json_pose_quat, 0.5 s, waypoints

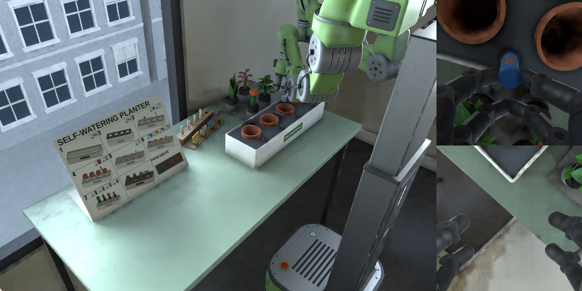R 489 -349 1034, 0 -1 -100, 71 71 -1, 77, tips 18 -46 147, 18 47 147, -18 47 147, -18 -47 147. L 460 -176 950, 2 0 -100, -26 97 -1, 15, tips 18 15 146, 18 -16 146, -18 -4 145, -18 5 145. Base. Camera -309 1069 1744, 54 -58 -61, -73 -68 0
{"right": {"position": [0.489, -0.349, 1.034], "rotation": [0.000, -0.383, -0.924, 0.003], "gripper": 0.077, "thumb": [0.018, -0.046, 0.147], "index": [0.018, 0.047, 0.147], "middle": [-0.018, 0.047, 0.147], "ring": [-0.018, -0.047, 0.147]}, "left": {"position": [0.460, -0.176, 0.950], "rotation": [0.008, -0.131, 0.991, -0.003], "gripper": 0.015, "thumb": [0.018, 0.015, 0.146], "index": [0.018, -0.016, 0.146], "middle": [-0.018, -0.004, 0.145], "ring": [-0.018, 0.005, 0.145]}, "base": [0.000, 0.000, 0.000]}

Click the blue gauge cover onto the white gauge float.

{"right": {"thumb": [0.018, -0.047, 0.147], "ring": [-0.018, -0.046, 0.147]}, "left": {"position": [0.460, -0.176, 0.948], "rotation": [0.009, -0.131, 0.991, -0.003], "gripper": 0.021, "thumb": [0.019, 0.019, 0.146], "index": [0.018, -0.019, 0.146], "middle": [-0.018, -0.008, 0.145], "ring": [-0.018, 0.009, 0.145]}}
